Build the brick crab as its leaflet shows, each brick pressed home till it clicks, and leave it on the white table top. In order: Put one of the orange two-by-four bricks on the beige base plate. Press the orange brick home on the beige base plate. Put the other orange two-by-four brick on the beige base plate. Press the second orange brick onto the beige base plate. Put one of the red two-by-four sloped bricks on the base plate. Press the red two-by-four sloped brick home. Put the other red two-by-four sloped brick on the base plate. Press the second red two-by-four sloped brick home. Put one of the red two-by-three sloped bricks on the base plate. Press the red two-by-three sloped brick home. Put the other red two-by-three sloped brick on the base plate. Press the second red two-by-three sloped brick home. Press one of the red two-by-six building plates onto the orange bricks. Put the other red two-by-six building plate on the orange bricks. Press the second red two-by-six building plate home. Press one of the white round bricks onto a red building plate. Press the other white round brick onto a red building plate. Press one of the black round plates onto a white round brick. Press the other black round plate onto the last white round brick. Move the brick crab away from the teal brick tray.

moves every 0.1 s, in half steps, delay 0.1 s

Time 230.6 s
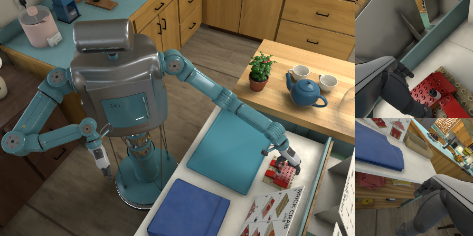C552 R409787408500600500534500406054t515500624i516595625m506543574e328740415 L607806416500600500415500553053t515500625i515407626m506456574e542763487

L442426536
L432436543500500503500
L432442543
L442452536e490512534
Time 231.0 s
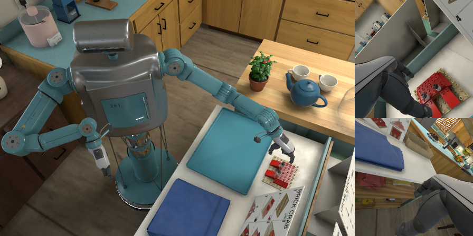C552 R409787408500600500534500406054t515500624i516595625m506543574e328740415 L596790423500600499415501553053t515500625i515407626m506456574e541765499

L455464527
L471478518
L489490508
hold
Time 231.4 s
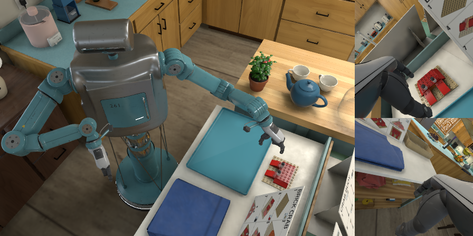C552 R408787408500600500534500406054t515500624i516595625m506543574e328740415 L587783428500600499415500553053t515500625i515407626m506456574e540766502

L500500500
hold
hold
hold
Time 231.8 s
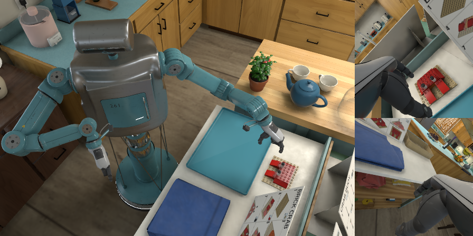C552 R409787408500600500534500406054t515500624i516595625m506543574e328740415 L587783429499600499415500553053t515500625i515407626m506456574e540766502

hold
hold
hold
hold
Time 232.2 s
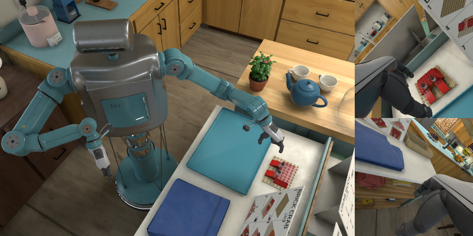C552 R409787408500600500534500406054t515500624i516595625m506543574e328740415 L587783429499600499415500553053t515500625i515407626m506456574e540766502

hold
hold
hold
hold
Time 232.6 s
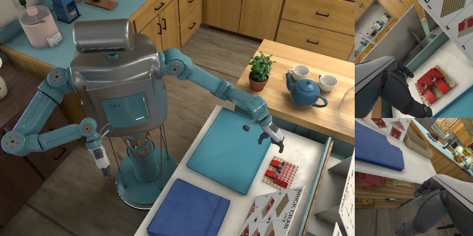C552 R409787408500600500534500406054t515500624i516595625m506543574e328740415 L587783429499600499415500553053t515500625i515407626m506456574e540766502

done
